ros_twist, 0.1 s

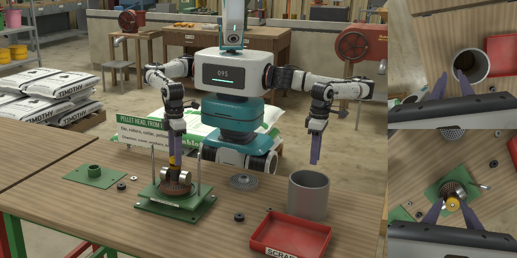R 559 12 193, 1 0 -100, 64 76 0, 58. L 307 461 189, 0 0 -100, 100 6 0, 34. Base. Camera 1768 793 879, -80 -47 -37, -50 87 -1

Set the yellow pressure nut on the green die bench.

right_twist: {linear: {x: 0.002, y: -0.003, z: -0.001}, angular: {x: 0.02, y: 0.04, z: -0.23}}
right_gripper: {position: 0.018}
left_twist: {linear: {x: 0.000, y: 0.000, z: 0.000}, angular: {x: 0.00, y: 0.00, z: 0.00}}
left_gripper: {position: 0.034}
cmd_vel: {linear: {x: 0.000, y: 0.000}, angular: {z: 0.00}}
